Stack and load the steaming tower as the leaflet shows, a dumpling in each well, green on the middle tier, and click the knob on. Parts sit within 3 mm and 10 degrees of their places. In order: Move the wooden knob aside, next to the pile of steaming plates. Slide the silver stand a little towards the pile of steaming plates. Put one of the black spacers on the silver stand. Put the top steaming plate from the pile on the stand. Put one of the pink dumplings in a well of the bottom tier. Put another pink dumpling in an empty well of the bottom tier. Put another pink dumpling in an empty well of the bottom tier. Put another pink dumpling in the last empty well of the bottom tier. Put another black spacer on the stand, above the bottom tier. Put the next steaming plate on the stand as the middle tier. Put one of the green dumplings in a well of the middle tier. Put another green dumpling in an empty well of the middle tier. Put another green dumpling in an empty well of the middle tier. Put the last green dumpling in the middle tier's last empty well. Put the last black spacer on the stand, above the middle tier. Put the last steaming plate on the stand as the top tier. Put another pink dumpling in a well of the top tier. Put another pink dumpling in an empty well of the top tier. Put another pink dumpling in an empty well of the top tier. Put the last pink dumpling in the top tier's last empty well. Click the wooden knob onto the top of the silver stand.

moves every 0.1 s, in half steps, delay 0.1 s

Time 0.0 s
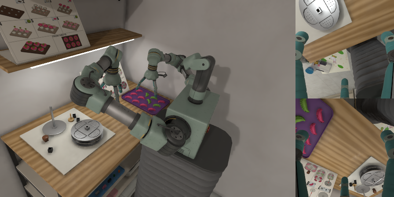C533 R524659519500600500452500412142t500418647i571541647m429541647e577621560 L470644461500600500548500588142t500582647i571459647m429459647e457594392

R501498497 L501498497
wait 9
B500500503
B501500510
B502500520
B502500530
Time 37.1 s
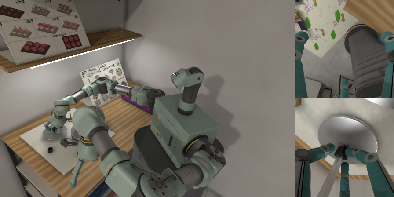C533 R385714460465592518484513402031t500470646i509505647m474515647e452651503 L470655356500600500456500590142t500582647i571459647m429459647e518606305

R531446491508486494500
R542446490514470487500
R549450491521452478500
R551458492526438471500
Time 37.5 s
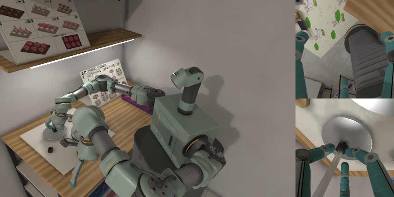C533 R389707458466592519491517402031t500470646i509505647m474515647e452647504 L470655356500600500456500590142t500582647i571459647m429459647e518606305

R550466493529428467500
R548472494528424465500
R546478495528422464500
R544480496525420463500
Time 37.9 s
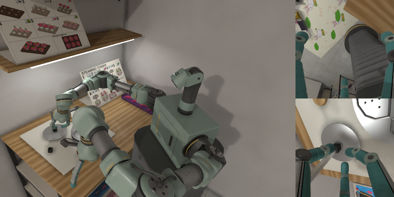C533 R397701457474594522531529409031t500470646i509505647m474515647e451641503 L470655356500600500456500590142t500582647i571459647m429459647e518606305

R540482497524420461500
R540482495521420460500
R540482495519420459500
R540482495517420460500
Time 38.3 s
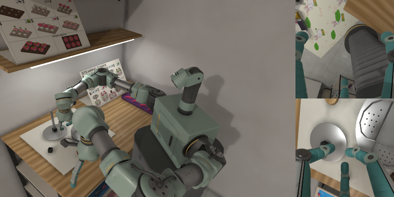C533 R404699457485596525573528438031t500470646i509505647m474515647e451635502 L470655356500600500456500590142t500582647i571459647m429459647e518606305

R540484497514418459500
R540484497512418458500
R540484495509418457500
R540484495507420457500
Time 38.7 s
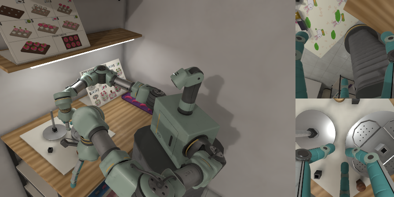C533 R411697456495596529597511479031t500470646i509505647m474515647e450630499 L470655356500600500456500590142t500582647i571459647m429459647e518606305

R540486495505420456500
R540488497504420455500
R542488496501420453500
R542490496499422454500
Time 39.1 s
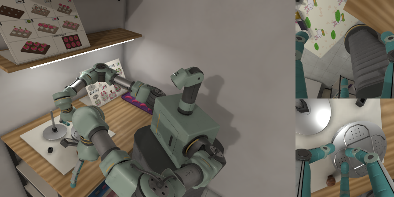C533 R417695456505595531596487525031t500470646i509505647m474515647e450626497 L470655356500600500456500590142t500582647i571459647m429459647e518606305

R544492496497426455500
R545496497496430456500
R543500498494438461500
R539506500494450468500
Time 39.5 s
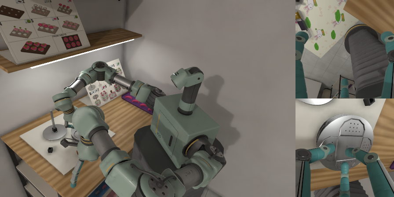C533 R424694455515593535570465562031t500470646i509505647m474515647e449623495 L470655356500600500456500590142t500582647i571459647m429459647e518606306

R535516504497464477500
R527522507498478486500
R517518508
R509508505498496496500
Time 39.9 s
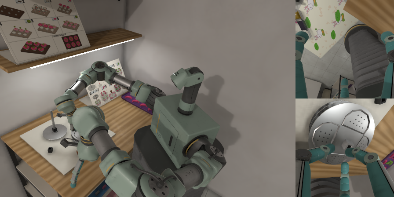C533 R429696456521591537548458577031t500470646i509505647m474515647e449623494 L470655356500600500456500590142t500582647i571459647m429459647e518606306

R505500502
hold
hold
Rt500509503i507504500
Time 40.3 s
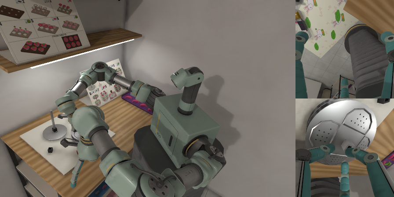C533 R430698456521591536545458579031t500470646i509505647m474515647e449624495 L470655356500600500456500590142t500582647i571459647m429459647e518606306

Rt500508503
Rt500511501i507504499
Rt500514498i507504500
Ri508505500
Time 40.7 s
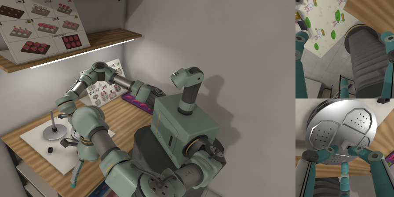C533 R430698456522591536545458579029t500479649i515508646m474515647e449624495 L470655356500600500456500590142t500582647i571459647m429459647e518606306

Ri510506501
hold
hold
hold
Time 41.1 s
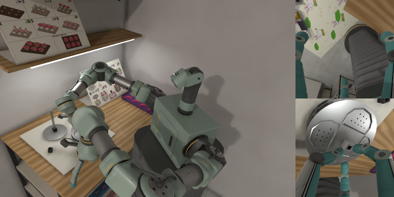C533 R430698456522591536545458578030t500490647i525514647m474515647e449624495 L470655356500600500456500590142t500582647i571459647m429459647e518606306

R505514506
R506532513
R508544518
R508542518
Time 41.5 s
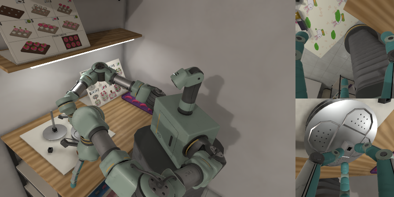C533 R431700457522591536545458578031t500490647i526515647m474515647e449625496 L470655356500600500456500590142t500582647i571459647m429459647e518606306

R508528512
hold
hold
hold
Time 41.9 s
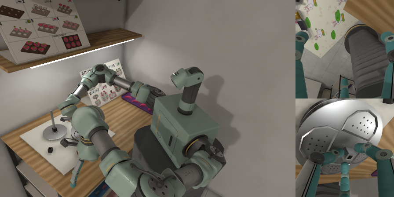C533 R431706460522591536545458578031t500490647i526515647m474515647e449629498 L470655356500600500456500590142t500582647i571459647m429459647e518606306

hold
hold
Ri493496502m507496502
Ri491495500m509495500
Ri490494499m510494499
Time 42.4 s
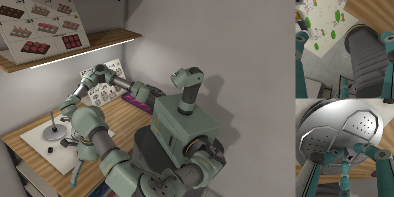C533 R431706460521591536545458578027t500490647i523513648m477513648e449629498 L470655356500600500456500590142t500582647i571459647m429459647e518606305

Ri488493497m512493497
Ri488493496m512493496
Ri487494495m513493495
hold
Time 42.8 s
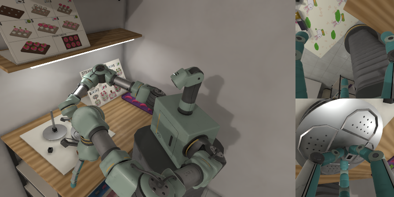C533 R432706460522591536546458578015t500490647i517508648m483508648e449629498 L470655356500600500456500590142t500582647i571459647m429459647e518606305

Rm512496495
Rt500501499
hold
Rt500502499
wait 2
R502478499500498500500
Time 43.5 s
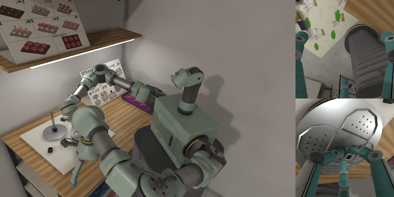C533 R431706460522591536545458578015t500490646i517507647m483507648e449629498 L470655356500600500456500590142t500582647i571459647m429459647e518606306

R498454501500496500500
R485416500501484502500
R470390500501470502500t500501500
R454374501501450502500
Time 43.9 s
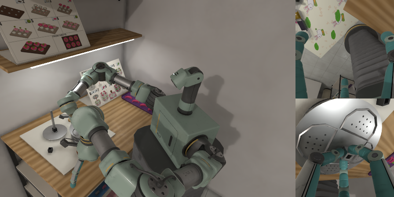C533 R430698460520591537542458581015t500490647i516506647m483506648e450625498 L470655356500600500456500590142t500582647i571459647m429459647e518606306

R444374501500434500500
R437386502500422500500
R435402503502418499500t500502499
R435420501502418499500e512458492
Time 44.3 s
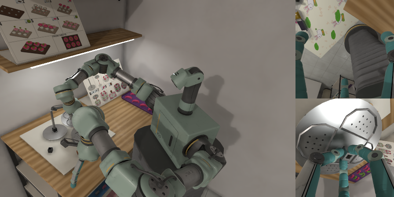C533 R420679460505591541510459591015t500490647i516506647m483506648e453611495 L470655356500600500456500590142t500582647i571459647m429459647e518606305

R432432500503418501500
R429448499501418502500
R427460498501418502500
R421472496500418500500
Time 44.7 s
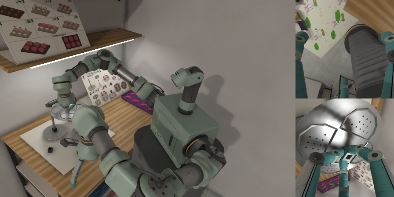C533 R406669461483591538463458583015t500490647i516506647m483506648e456604496 L470655356500600500456500590142t500582647i571459647m429459647e518606305

R419484495500422500500
R421496494501430502500
R425508494501440502500
R442518493501458502500
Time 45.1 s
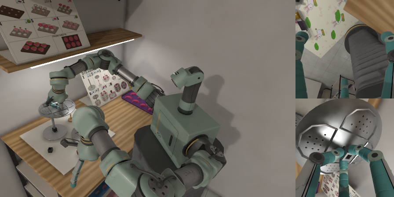C533 R393668460471591530436458564015t500490647i516506647m483506648e456605497 L470655356500600500456500590142t500582647i571459647m429459647e518606305

R463524495501474502500
R483520497
hold
R502500499498498501500
